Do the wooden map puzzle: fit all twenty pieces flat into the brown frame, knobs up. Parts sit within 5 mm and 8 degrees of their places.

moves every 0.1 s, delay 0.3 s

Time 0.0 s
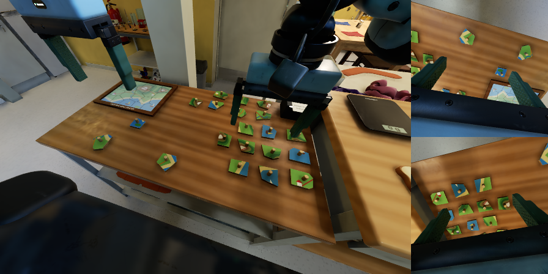C551 R534555300500600500404500528110e601513265 L453540314500600500404500529110e389490272 E517550

hold
R500496500e500508504 L500496500e501494496
R500488499e499516510 L500489499e503482491
R500481500501500500500e496516511 L500481499501500500500e505472489
R500478500e494509509 L500478500e505470490
R500482500e494505507 L500481500e504473494
R500491501499500500500e494508506 L500490501499500500500e504481497
Re495512505
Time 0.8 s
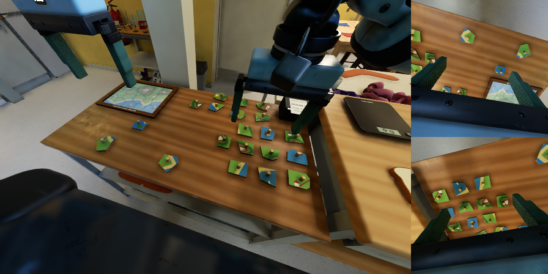C551 R534554302500600501404500528110e600525271 L453539316500600501404500529110e391487270 E517550

L500502501
hold
hold
hold
R509502496500500500460e511494493 L492503498500500500460
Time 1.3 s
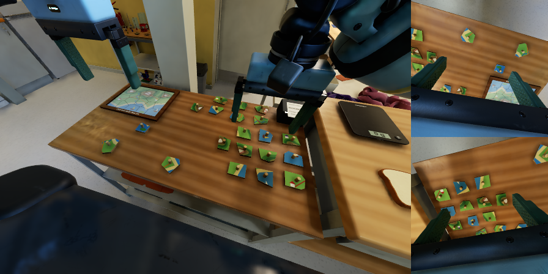C551 R535556303500600500404500528110e599533274 L454541317500600500404500529110e393486271 E517550

R520504491500500500460e523490485 L482507497500500500460
R532505485500500500460e534487476 L472511494500500500460
R539506482500500500460e541482465 L464514492500500500460
R543507480500500500460e541479459 L461517491500500500460
R544508479499500500464e537492461 L460518491499500501463
